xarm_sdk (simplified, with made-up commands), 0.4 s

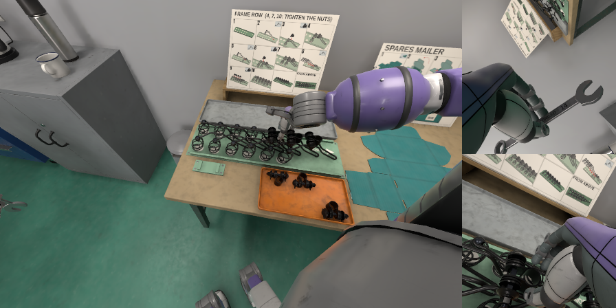R 397 -396 119, 9 6 -99, 64 -77 1, 34, tips 15 22 124, 24 71 126, 6 71 125, -10 41 65. L 494 343 240, 100 0 0, 0 100 1, 7, tips 14 -37 125, 22 -59 126, 4 -60 126, -10 -41 66. Base. Head -30 55. Camera 134 -36 560, 50 -29 -82, -50 -87 0
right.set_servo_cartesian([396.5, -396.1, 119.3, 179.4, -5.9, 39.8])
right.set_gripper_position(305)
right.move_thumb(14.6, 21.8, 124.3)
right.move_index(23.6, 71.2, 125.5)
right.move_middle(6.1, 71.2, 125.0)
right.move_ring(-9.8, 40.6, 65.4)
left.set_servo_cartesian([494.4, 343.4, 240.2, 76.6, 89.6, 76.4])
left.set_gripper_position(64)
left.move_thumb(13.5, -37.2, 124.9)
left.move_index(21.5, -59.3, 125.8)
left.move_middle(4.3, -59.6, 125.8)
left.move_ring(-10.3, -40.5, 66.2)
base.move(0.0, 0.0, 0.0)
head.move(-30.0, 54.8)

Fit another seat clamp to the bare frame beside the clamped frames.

right.set_servo_cartesian([414.1, -378.3, 139.4, 184.3, -0.5, 47.6])
right.set_gripper_position(306)
right.move_thumb(14.8, 21.9, 124.3)
right.move_index(23.7, 71.2, 125.5)
right.move_middle(6.0, 71.3, 125.0)
right.move_ring(-9.8, 40.6, 65.8)
left.set_servo_cartesian([494.3, 343.4, 240.5, 74.8, 89.6, 74.6])
left.set_gripper_position(0)
left.move_thumb(15.3, -54.5, 119.1)
left.move_index(20.9, -50.5, 122.8)
left.move_middle(3.9, -52.0, 122.5)
left.move_ring(-10.3, -40.8, 65.4)
base.move(-0.2, -0.2, 0.0)
